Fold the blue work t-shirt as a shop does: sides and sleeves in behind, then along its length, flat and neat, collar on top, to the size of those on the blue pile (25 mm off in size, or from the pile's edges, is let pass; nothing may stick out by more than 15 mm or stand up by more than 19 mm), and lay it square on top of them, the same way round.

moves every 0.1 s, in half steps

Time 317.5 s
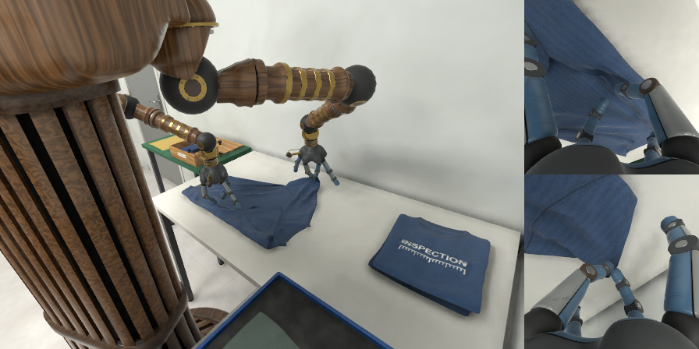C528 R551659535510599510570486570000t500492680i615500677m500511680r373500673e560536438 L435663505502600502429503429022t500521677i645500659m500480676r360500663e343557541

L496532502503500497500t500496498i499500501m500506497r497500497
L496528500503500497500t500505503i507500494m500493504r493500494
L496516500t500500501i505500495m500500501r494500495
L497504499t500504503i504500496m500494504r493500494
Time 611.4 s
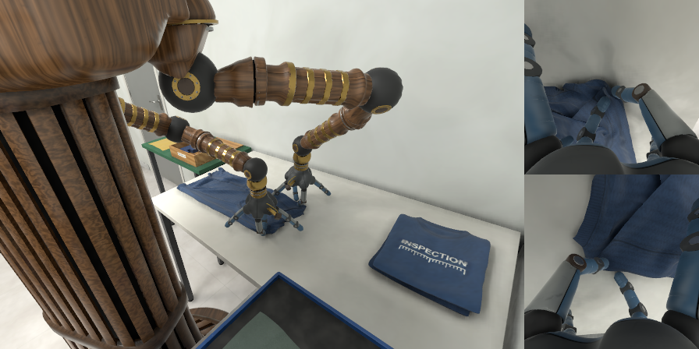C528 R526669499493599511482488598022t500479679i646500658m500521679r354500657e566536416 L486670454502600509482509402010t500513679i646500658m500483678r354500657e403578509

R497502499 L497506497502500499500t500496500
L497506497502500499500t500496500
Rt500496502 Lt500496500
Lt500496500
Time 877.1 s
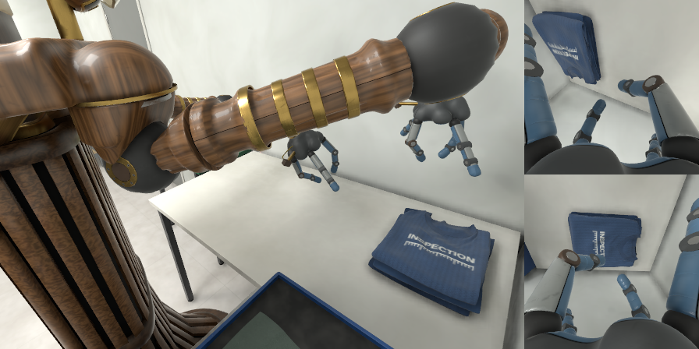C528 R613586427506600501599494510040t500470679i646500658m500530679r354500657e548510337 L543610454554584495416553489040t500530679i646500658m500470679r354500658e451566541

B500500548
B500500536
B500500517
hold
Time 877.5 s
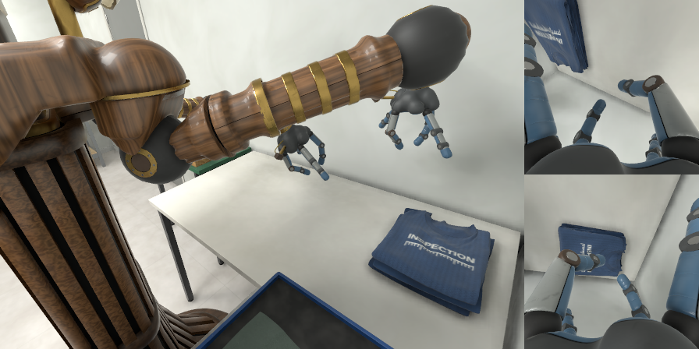C528 R610585446507600500598493519040t500470679i646500658m500530679r354500657e553510353 L537610467554584499417553482040t500530679i646500658m500470679r354500658e435566547

hold
hold
hold
hold
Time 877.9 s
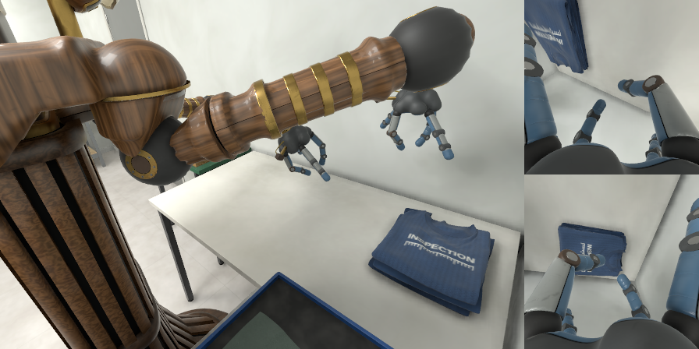C528 R610586445506600501598493519040t500470679i646500658m500530679r354500657e554510353 L537610466554584500417553482040t500530679i646500658m500470679r354500658e435566546

hold
hold
hold
hold
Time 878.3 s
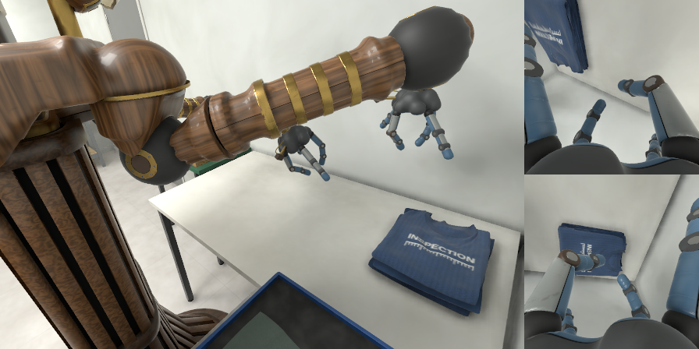C528 R610585445506600501598493519040t500470679i646500658m500530679r354500657e554510353 L537610466554584500417553482040t500530679i646500658m500470679r354500658e435566546

R499506503498494501500t500498500m500502500
R502516504496488502500t500492500m500508500
R503524507496486502500t500487500m500513500
R505526507496484502500t500488500m500513500
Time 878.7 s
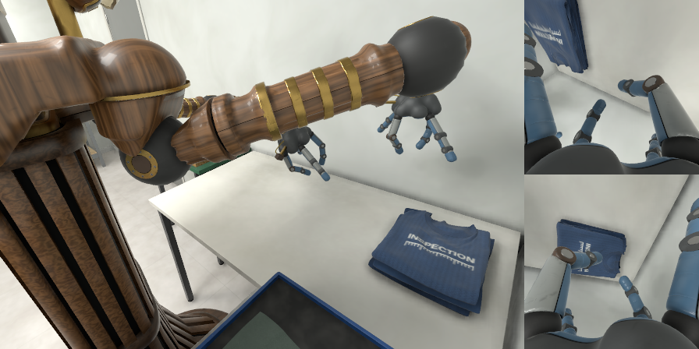C528 R611590446505600499596495527058t500461679i646500658m500538679r354500657e554513355 L537610466554584500417553482040t500530679i646500658m500470679r354500658e435566546

R507530506497482503500
R507532506495480504500m500504500
R508536508494476502500e506528541
R508540510494476500500
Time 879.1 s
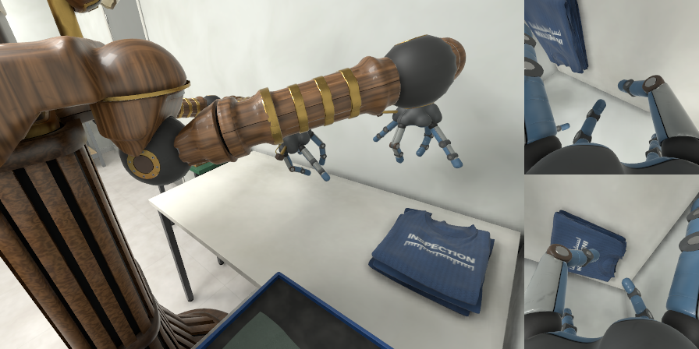C528 R613597447502600497591499541068t500456679i646500658m500544679r354500657e556518360 L537610466554584500417553482040t500530679i646500658m500470679r354500658e435566546

R508540510492476501500
R508544508492474501500
R508546510492472501500
R510546509492472501500
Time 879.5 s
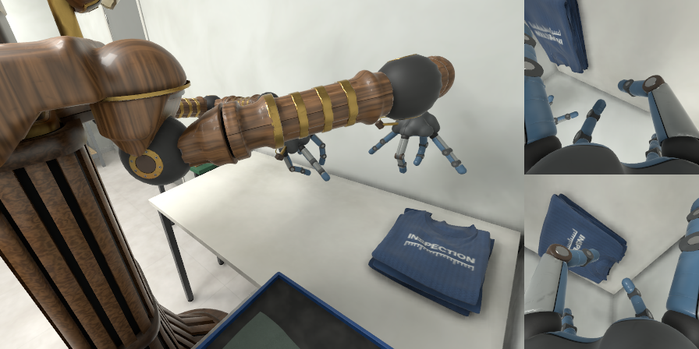C528 R616608449501600491579505561068t500456679i646500658m500544679r354500657e557525368 L537610466554584500417553482040t500530679i646500658m500470679r354500658e435566546

R510548509492472501500e498532553
R510550509492472501500
R510548509491470499500
R510550509491470499500
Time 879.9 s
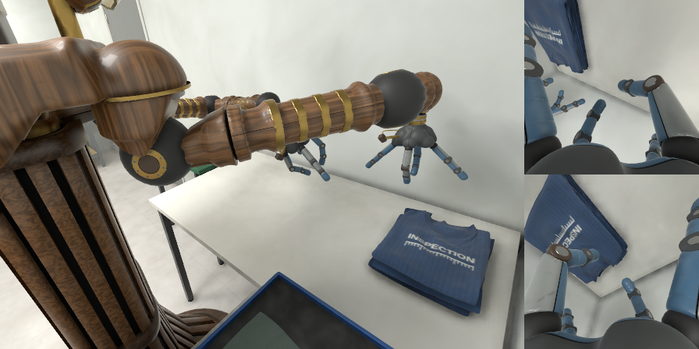C528 R619618451502599485566510575068t500456679i646500658m500544679r354500657e556532377 L537610466554584500417553482040t500530679i646500658m500470679r354500658e435566546

R510550509493472499500
R510550509492474497500
R509548507492474497500
R507546506492474497500e490530548
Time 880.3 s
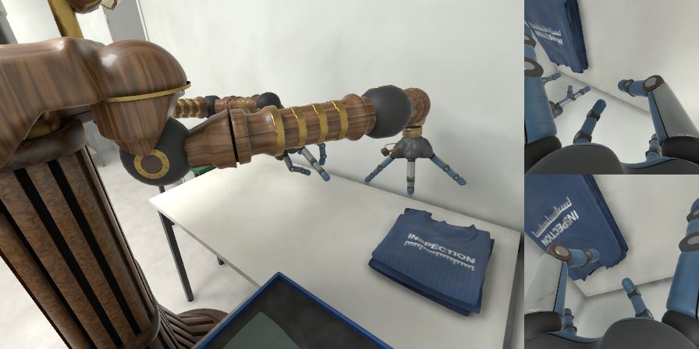C528 R623631452506598480546515587068t500456679i646500658m500544679r354500657e555540384 L537610466554584500417553482040t500530679i646500658m500470679r354500658e435566546

R507546506492474497500
R509544507492474497500
R507544506492478497500
R506540504494480496500
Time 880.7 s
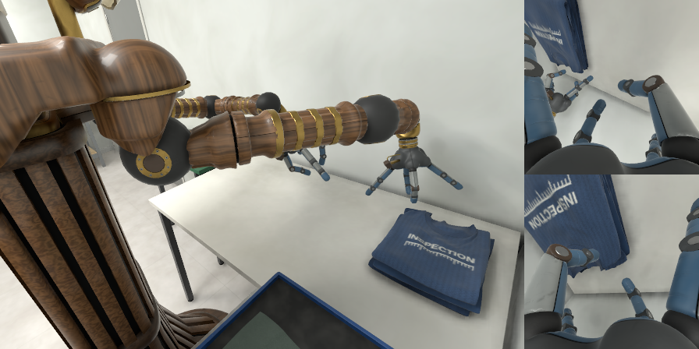C528 R625642454512596476530520593068t500456679i646500658m500544679r354500657e554546391 L537610466554584500417553482040t500530679i646500658m500470679r354500658e435566546

R506538504494480496500
R505534502494480496500
R503530503496482495500
R503528501496486495500
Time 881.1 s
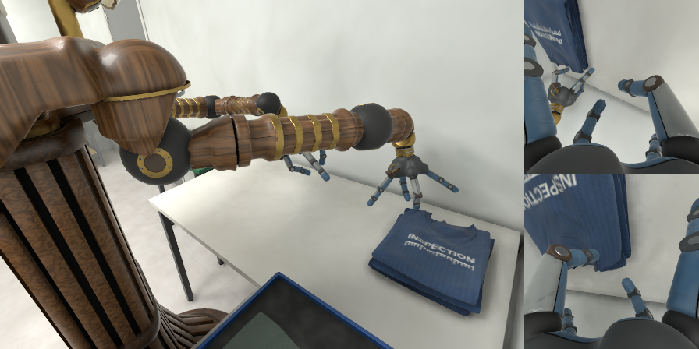C528 R627650454517595474517523596068t500456679i646500658m500544679r354500657e552551394 L537610466554584500417553482040t500530679i646500658m500470679r354500658e435566546

R503524501497488497500
R503518501499490498500
R498508501499494498500
R497500499
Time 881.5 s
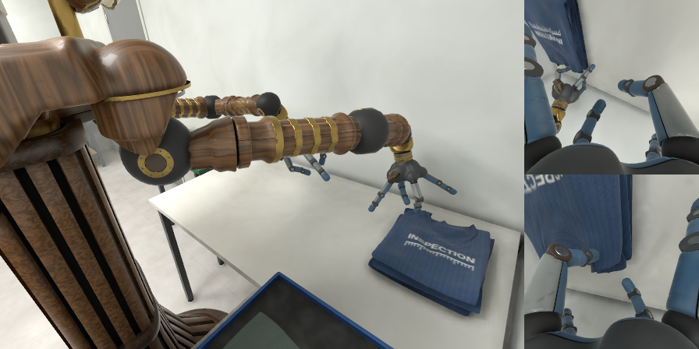C528 R628653455520594473511525596068t500456679i646500658m500544679r354500657e552554395 L537610466554584500417553482040t500530679i646500658m500470679r354500658e435566546

hold
hold
R495502498
R495506498
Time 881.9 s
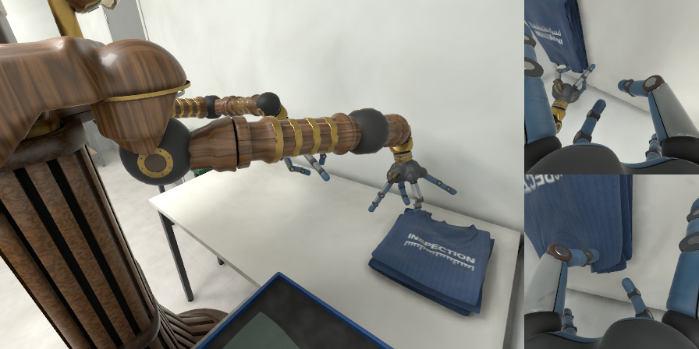C528 R628654455520594473511525596068t500456679i646500658m500544679r354500657e552554395 L537610466554584500417553482040t500530679i646500658m500470679r354500658e435566546

R495510498e492514523
R497510499500502500500e487514527
R497510499
R495512498
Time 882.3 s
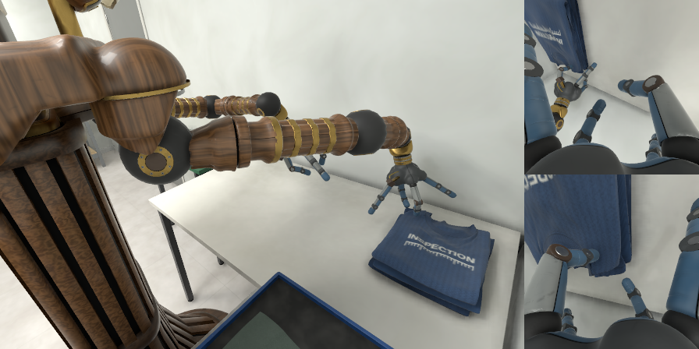C528 R628657454519594473512525596068t500456679i646500658m500544679r354500657e551555397 L537610466554584500417553482040t500530679i646500658m500470679r354500658e435566546

R495510498
R495506498500502500500
R496502500
R496500500
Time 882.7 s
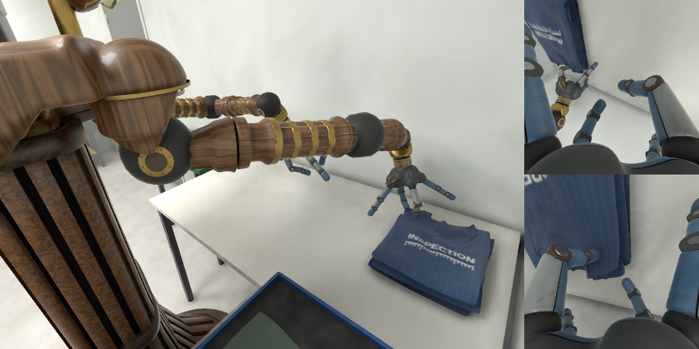C528 R628659454519594473513525596068t500456679i646500658m500544679r354500657e550557397 L537610466554584500417553482040t500530679i646500658m500470679r354500658e435566546

hold
hold
hold
R496496495499498498500t500505500m500495500
R493496494497496499500t500510500m500489500
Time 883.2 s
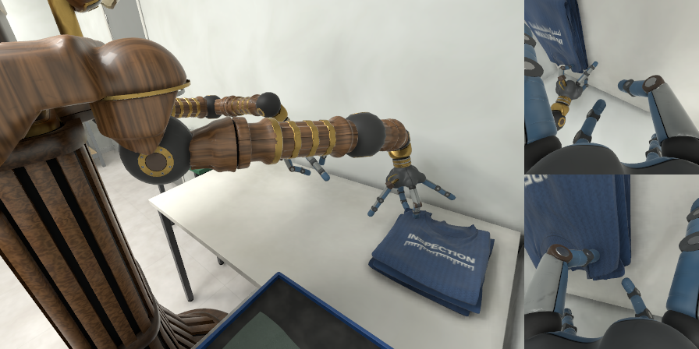C528 R628659454520594473512525596064t500458679i646500658m500542679r354500657e551557397 L537610466554584500417553482040t500530679i646500658m500470679r354500658e435566546

R492496492496494500500t500502499m500495498r501500501
R493498494496494500500t500510496i496500503m500484494r504500503
R495498493496494500500t500503500i500500499m500497500r501500500
R495496493496494500500t500502502i501500499r499500499
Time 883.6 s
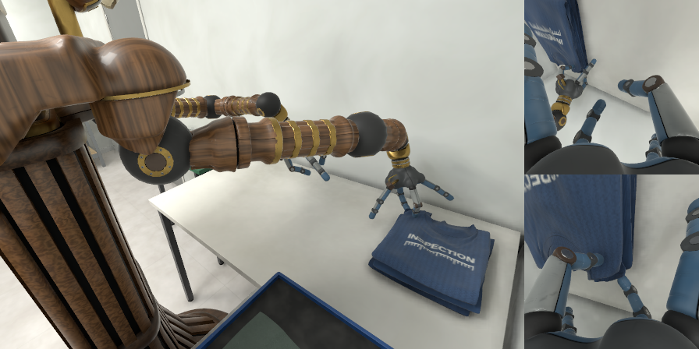C528 R627659453521593470507529595045t500467677i643500659m500531677r357500659e551556396 L537610466554584500417553482040t500530679i646500658m500470679r354500658e435566546

R492496492494492500500t500500502m500503503
R493496494494492500500t500503499i501500500m500495498r499500500
R494498496t500512494i494500505m500482492r507500506
Rt500515493i493500506m500476489
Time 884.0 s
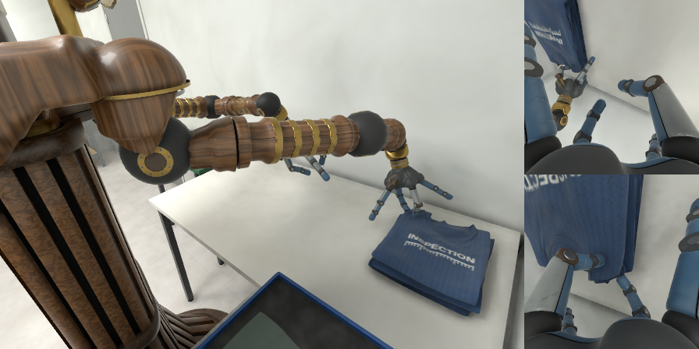C528 R627659451522592468503532595031t500473675i643500660m500524674r357500660e551556396 L537610466554584500417553482040t500530679i646500658m500470679r354500658e435566546

Rt500510495i492500506m500485493r508500506
Rt500502500i492500506m500497499r508500506
Rt500497503i492500506m500506504r508500506
Rt500495504i492500505m500509506r508500505
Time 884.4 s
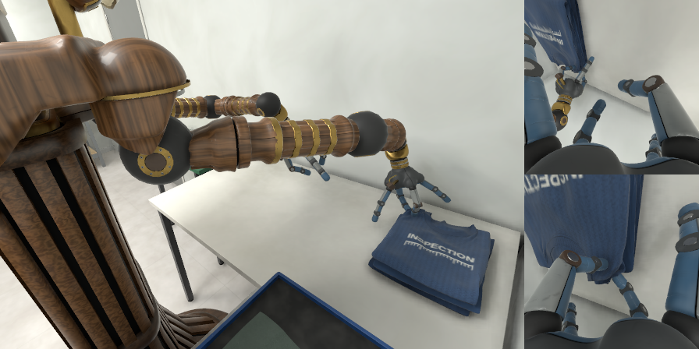C528 R627659451522592468503532595018t500478674i635500666m500515671r365500666e551556396 L537610466554584500417553482040t500530679i646500658m500470679r354500658e435566546

Rt500495503i492500505m500508505r508500505
Rt500497502i492500505m500505504r508500505
Rt500500501i496500503m500502502r504500502
Ri501500500r499500499
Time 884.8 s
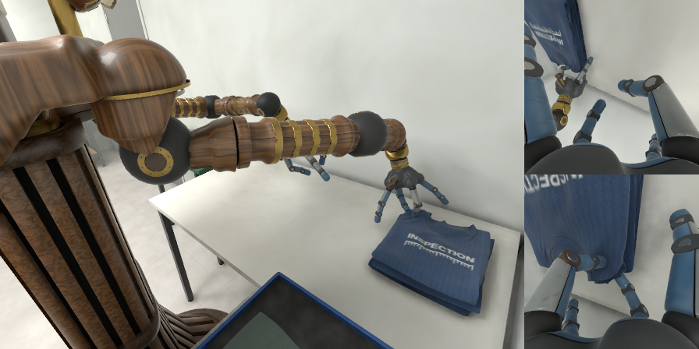C528 R627659451522592468504532595030t500473677i626500672m500523677r374500672e551556396 L537610466554584500417553482040t500530679i646500658m500470679r354500658e435566546

Rt500500501i505500497m500501501r494500496
Rt500499501i506500496r492500496
R497496503t500496501i508500494m500505501r491500495
R498496505502502499500t500490501i512500491m500512502r489500492
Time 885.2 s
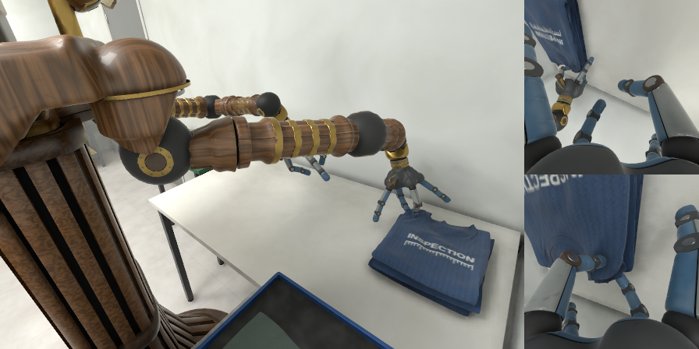C528 R627659452522592468504532595034t500472678i634500667m500526678r365500666e551556396 L537610466554584500417553482040t500530679i646500658m500470679r354500658e435566546

R496496506504502500500t500487501i513500490m500516502r490500492
R496498506504502500500i510500492m500513501r492500493
R496498506t500494500r494500495
R497498508502502499500
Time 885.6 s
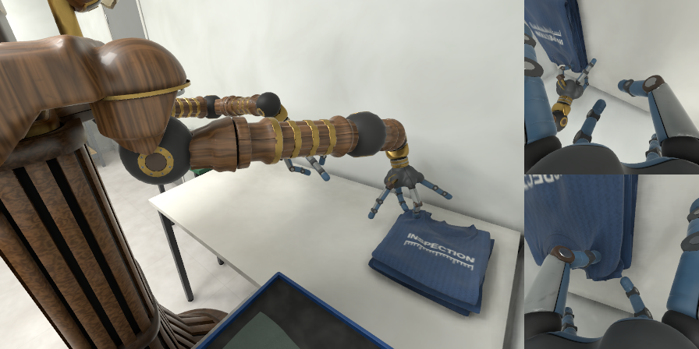C528 R627659454521593470505529595060t500460679i645500658m500540679r355500658e551556396 L537610466554584500417553482040t500530679i646500658m500470679r354500658e435566546

R497496508504504498500i501500499
R496496506504504500500
R495496504
R496498506504502498500
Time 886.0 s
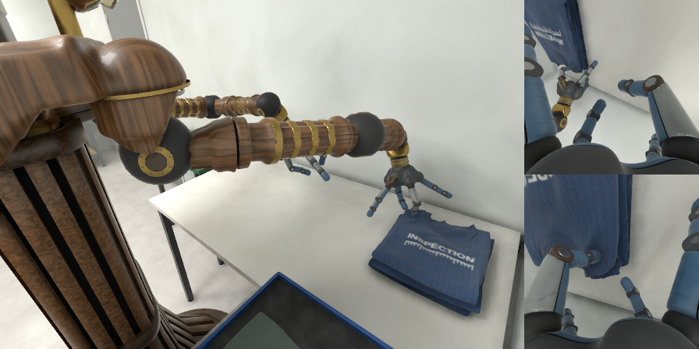C528 R627659455521594472507527596062t500459679i646500658m500540679r354500657e550557397 L537610466554584500417553482040t500530679i646500658m500470679r354500658e435566546

R497498508504504498500
R498496505
hold
R496498500502500499500
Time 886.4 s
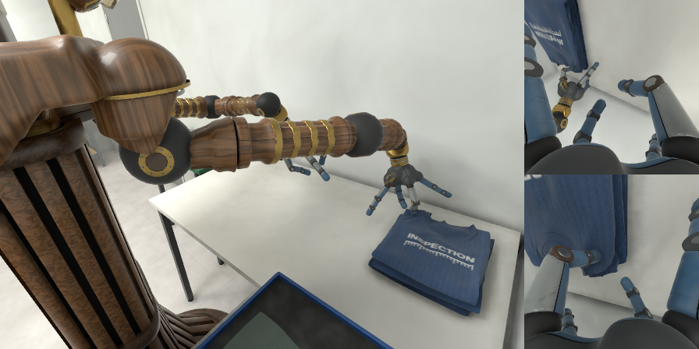C528 R627659457521594473509526596062t500459679i646500658m500540679r354500657e550557398 L537610466554584500417553482040t500530679i646500658m500470679r354500658e435566546

R497498497
hold
hold
hold
R496496502
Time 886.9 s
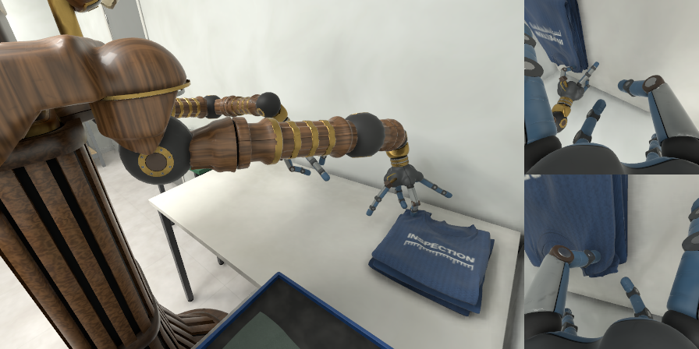C528 R627659456521594474509525596062t500459679i646500658m500540679r354500657e550557397 L537610466554584500417553482040t500530679i646500658m500470679r354500658e435566546

R496496506
R497498508
R497498508
R497496508
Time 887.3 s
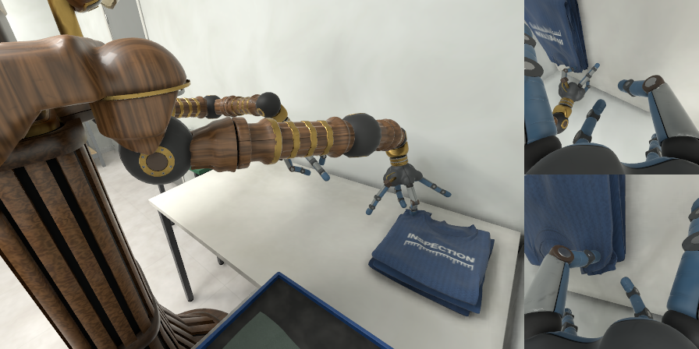C528 R627659458521594474509525596062t500459679i646500658m500540679r354500657e549558399 L537610466554584500417553482040t500530679i646500658m500470679r354500658e435566546

R497496508
R499498507
R498498505
hold
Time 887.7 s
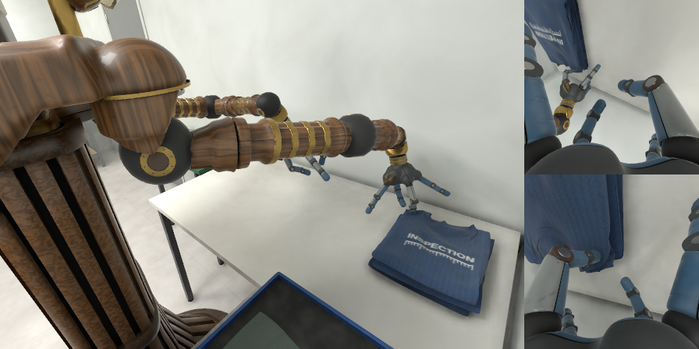C528 R628659460521594474509525596062t500459679i646500658m500540679r354500657e548559402 L537610466554584500417553482040t500530679i646500658m500470679r354500658e435566546

R496496500
hold
hold
R495488498
R495480498
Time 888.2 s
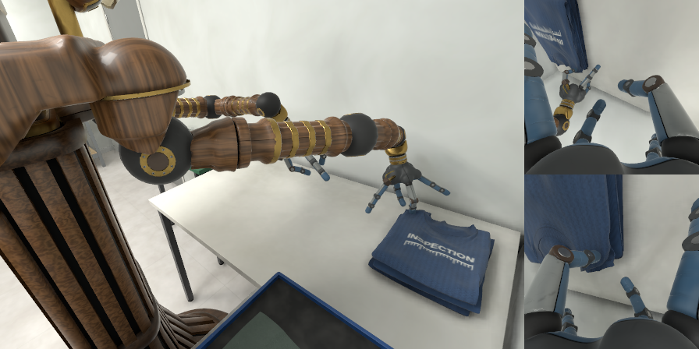C528 R627658460521594474509525596062t500459679i646500658m500540679r354500657e548558402 L537610466554584500417553482040t500530679i646500658m500470679r354500658e435566546

R497472499
R497470499
R497472497e498490516
R495478498
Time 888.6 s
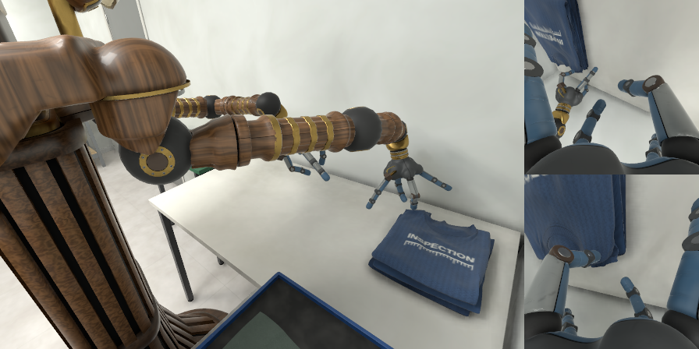C528 R628652460521594474509525596062t500459679i646500658m500540679r354500657e550554400 L537610466554584500417553482040t500530679i646500658m500470679r354500658e435566546

R496484500
hold
hold
R492498497498498501500
R488500492496496500500
